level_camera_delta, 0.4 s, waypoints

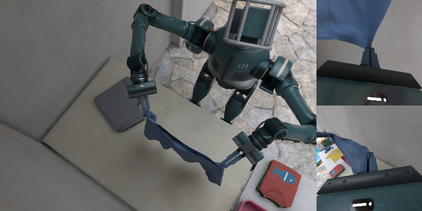R -79 918 346, 19 31 -93, -98 -2 -21, 3. L 207 920 151, -77 39 -50, 54 -2 -84, 3. Base. Camera 1498, -4 92 38, 100 4 0

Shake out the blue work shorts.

R447525431492520500497 L444526435493490509499 B500500500
